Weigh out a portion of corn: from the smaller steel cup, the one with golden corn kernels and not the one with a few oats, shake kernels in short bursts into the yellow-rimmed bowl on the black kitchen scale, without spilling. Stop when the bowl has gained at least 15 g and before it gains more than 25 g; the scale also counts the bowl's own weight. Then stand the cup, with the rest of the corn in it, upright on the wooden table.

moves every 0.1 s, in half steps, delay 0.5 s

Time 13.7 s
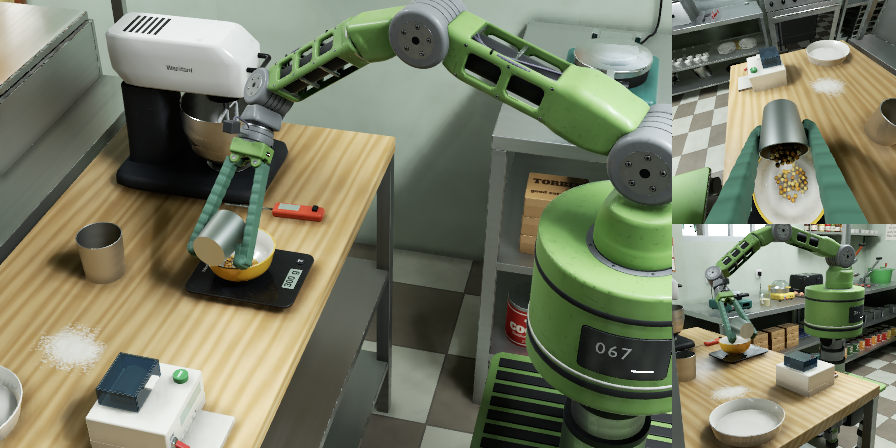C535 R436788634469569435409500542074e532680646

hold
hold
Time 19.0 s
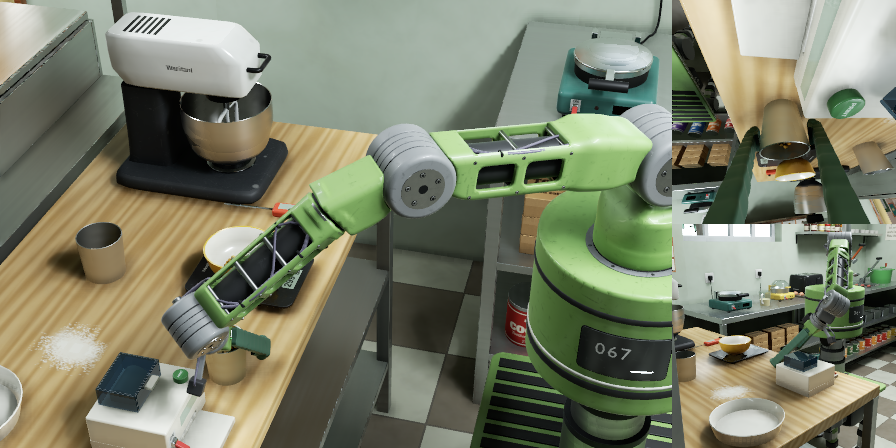C535 R443807594504574567400500506098e519697564

R499430453
R499424453
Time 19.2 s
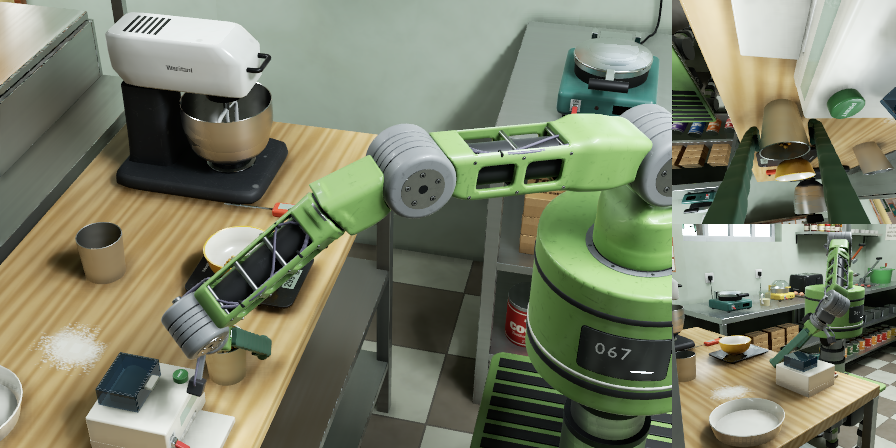C535 R443807594504574567400500506098e519697564

R498420458
R499422465
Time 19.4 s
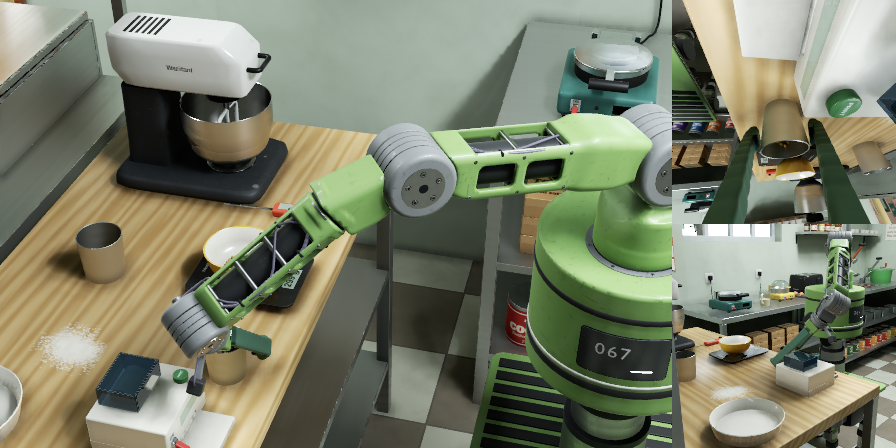C535 R443804592504574567400500506098e520696563

R498428471
R498440478
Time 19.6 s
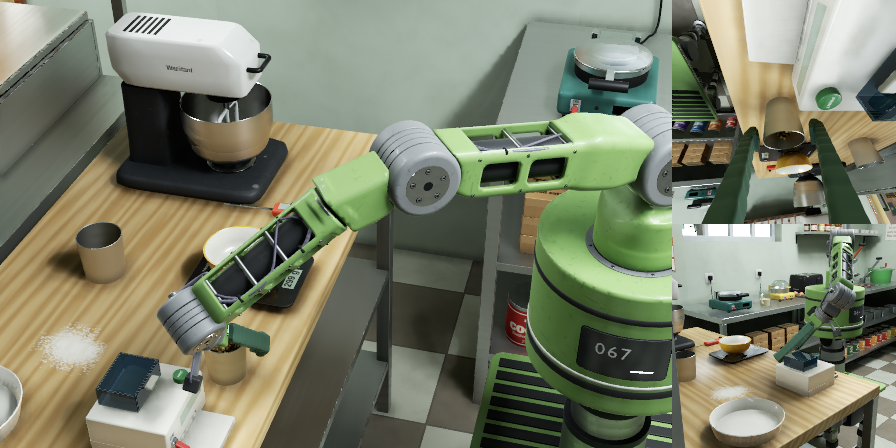C535 R443797587504574567400500506109e521692561

R500452484
R500468491
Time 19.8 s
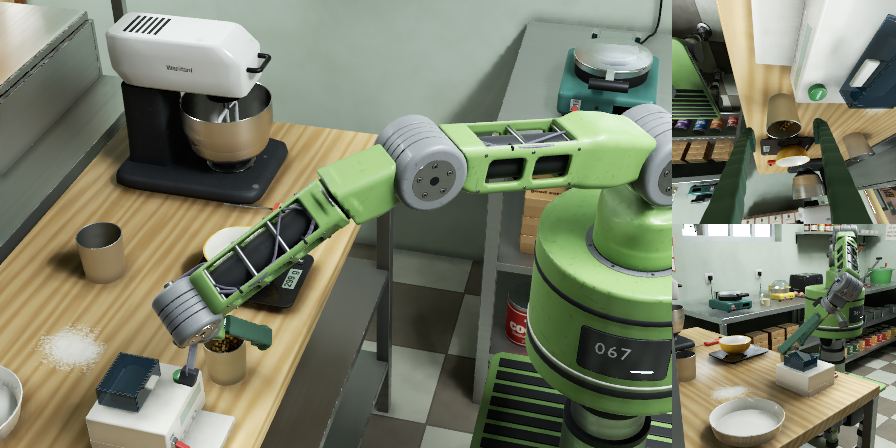C535 R443790583503574567400500506122e522691560

R499486497
R500498500
